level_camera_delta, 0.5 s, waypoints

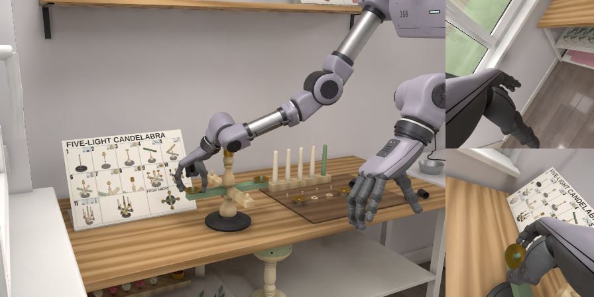R -93 475 1297, 4 100 -2, -94 4 33, 56, tips 15 10 125, 24 81 126, 5 81 125, -11 40 64, -27 38 57. L 295 315 731, 17 97 -14, 98 -16 13, 96, tips 15 12 123, 26 -105 124, 5 -106 125, -16 -106 122, -40 -102 103. Base. Camera 618, 0 26 97, 100 0 0

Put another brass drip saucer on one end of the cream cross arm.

R510458552498521500510t500495500i501506500m500506500r500500502l500500502 L500500500500500500500 B500500500
